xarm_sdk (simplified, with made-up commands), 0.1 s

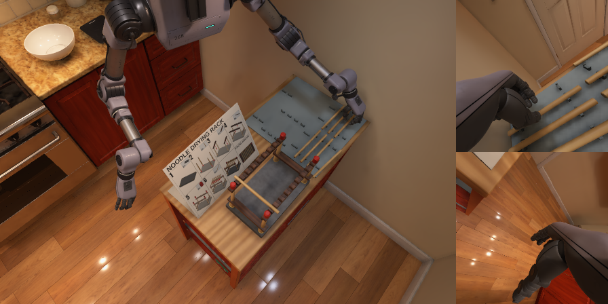R 299 -495 46, -40 -46 -79, 91 -8 -41, 96, tips 15 -12 123, 26 105 124, 5 106 125, -16 106 122, -40 102 103. L 468 601 61, 0 0 -100, -95 -30 0, 17, tips 15 -31 124, 22 -63 125, 5 -62 125, -11 -40 66, -27 -38 59. Base. Camera 933 -335 1204, -44 25 -86, 48 88 0
right.set_servo_cartesian([299.2, -494.6, 45.5, -152.8, 27.1, 97.9])
right.set_gripper_position(850)
right.move_thumb(15.0, -12.1, 123.1)
right.move_index(25.9, 105.4, 124.4)
right.move_middle(5.0, 106.3, 125.3)
right.move_ring(-16.1, 106.2, 121.7)
right.move_little(-39.7, 102.0, 103.2)
left.set_servo_cartesian([468.0, 600.7, 61.1, 180.0, 0.0, -72.7])
left.set_gripper_position(149)
left.move_thumb(14.6, -30.9, 124.4)
left.move_index(21.9, -62.9, 125.1)
left.move_middle(5.0, -62.5, 125.5)
left.move_ring(-11.3, -40.4, 65.6)
left.move_little(-27.1, -37.6, 59.3)
base.move(0.0, 0.0, 0.0)

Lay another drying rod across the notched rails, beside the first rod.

right.set_servo_cartesian([299.4, -494.6, 45.6, -152.8, 27.0, 97.9])
left.set_servo_cartesian([468.8, 600.2, 57.1, 180.1, 0.2, -72.7])
left.set_gripper_position(153)
left.move_thumb(14.7, -30.7, 124.5)
left.move_index(21.9, -63.6, 125.0)
left.move_middle(5.0, -62.0, 125.5)
left.move_ring(-11.5, -40.4, 65.7)
left.move_little(-27.3, -37.6, 59.4)
base.move(0.0, -0.1, 0.0)
